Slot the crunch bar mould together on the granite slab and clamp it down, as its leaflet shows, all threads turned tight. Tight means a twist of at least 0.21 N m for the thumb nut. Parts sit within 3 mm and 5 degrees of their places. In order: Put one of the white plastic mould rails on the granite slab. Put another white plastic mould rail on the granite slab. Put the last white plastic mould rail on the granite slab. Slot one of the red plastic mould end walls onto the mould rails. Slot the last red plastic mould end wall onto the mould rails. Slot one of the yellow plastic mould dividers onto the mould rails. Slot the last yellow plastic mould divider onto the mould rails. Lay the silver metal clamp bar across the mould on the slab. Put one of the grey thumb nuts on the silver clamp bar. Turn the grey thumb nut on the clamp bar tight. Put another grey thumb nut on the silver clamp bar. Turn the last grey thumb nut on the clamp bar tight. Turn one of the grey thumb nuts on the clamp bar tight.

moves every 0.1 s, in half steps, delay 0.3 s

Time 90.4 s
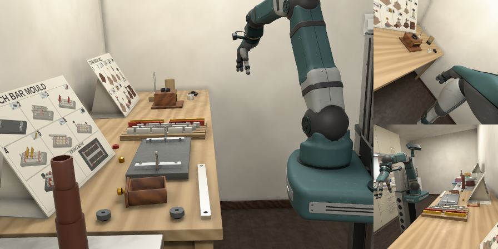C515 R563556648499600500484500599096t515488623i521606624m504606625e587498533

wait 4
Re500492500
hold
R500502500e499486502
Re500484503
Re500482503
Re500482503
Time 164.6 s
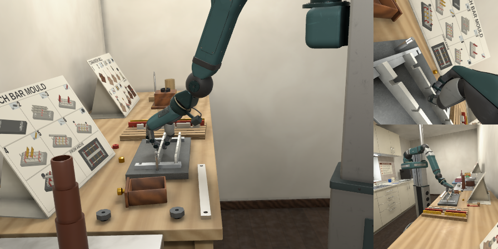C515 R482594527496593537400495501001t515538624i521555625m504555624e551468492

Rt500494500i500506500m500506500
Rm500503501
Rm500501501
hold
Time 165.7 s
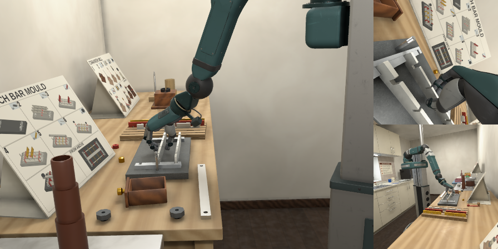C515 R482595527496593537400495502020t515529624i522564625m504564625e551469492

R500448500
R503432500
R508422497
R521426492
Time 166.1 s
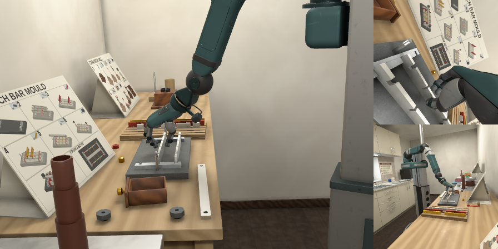C515 R482591527496593537400495502020t515530625i522564625m504564625e551465492

R550452480500500497500
R579478468501498496500
R595498461501498496500
R604508458501498496500
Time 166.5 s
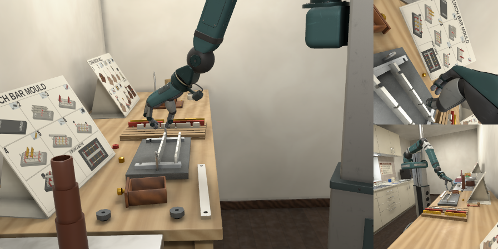C515 R484575526496593537400495501020t515530625i522564625m504564625e554449491

R605512456501498496500
R597512460501498496500
R573508471
R548506481500500497500
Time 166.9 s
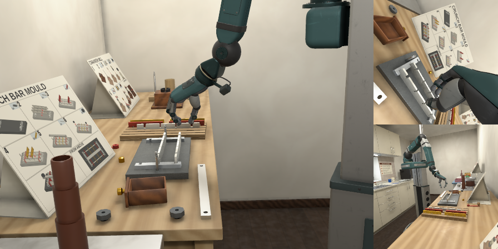C515 R503573517498592538400498500020t515530625i522564625m504564625e557440489

R524504491
hold
hold
hold
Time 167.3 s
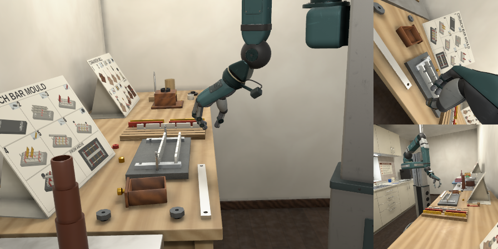C515 R520575510499592539400499499020t515530625i522564625m504564625e558437489

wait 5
B502500502
B506500505
R502500501 B511500508
B516500511
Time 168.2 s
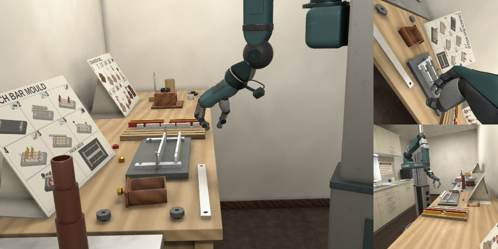C515 R520575510500592539400500499020t515530625i522564625m504564625e558437489

B520500514
B523500517
B527501521
B532501524
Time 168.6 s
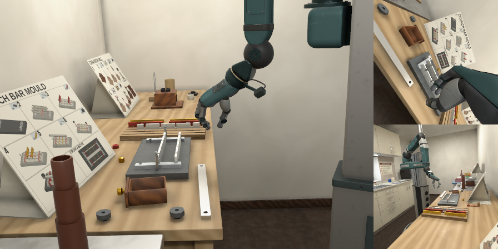C515 R521575512499592539400500497020t515530625i522564625m504564625e559437492

B536501525
B539501527
B542501530
B546501533
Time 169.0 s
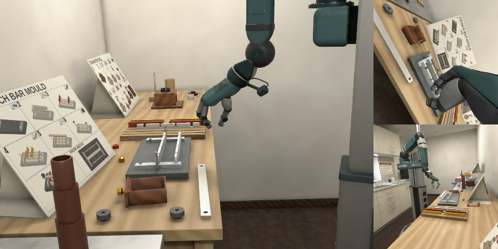C515 R522575515497592539400500491020t515530625i522564625m504564625e562437499

B550502537
R500500500 B553502540
B555502540
B558502542
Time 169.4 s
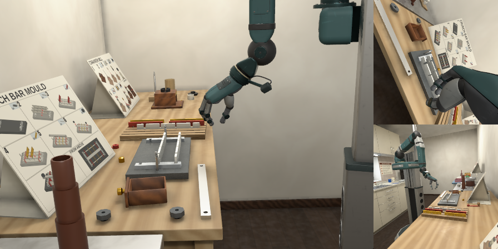C515 R524575522493592538402500483020t515530625i522564625m504564625e565437510

B561503544
B563503546
B565503546
B567503548
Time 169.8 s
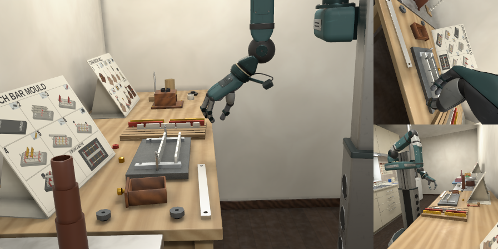C515 R525575532488592537405500469020t515530625i522564625m504564625e567437524

B569503550
B570504551
B572504552
B573504552
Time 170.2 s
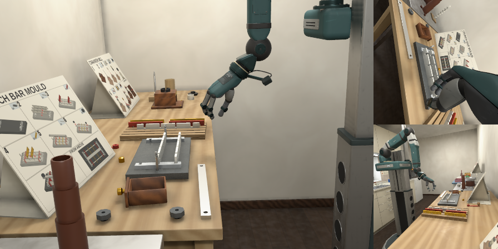C515 R525575544483592535411500455020t515530625i522564625m504564625e568437542

B573504552
B574504553
B574504553
B574504554
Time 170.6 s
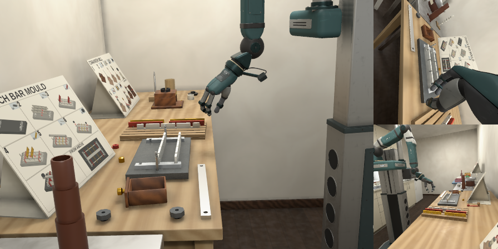C515 R523575556477592531419500441020t515530625i522564625m504564625e566437561

B574504553
B573504552
B573504552
B572504552
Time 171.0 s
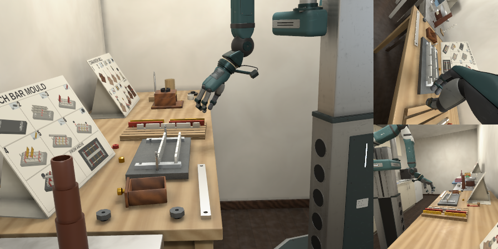C515 R519575567473592528429500430020t515530625i522564625m504564625e560437580

B570504550
B568504549
B567503547
B565503545
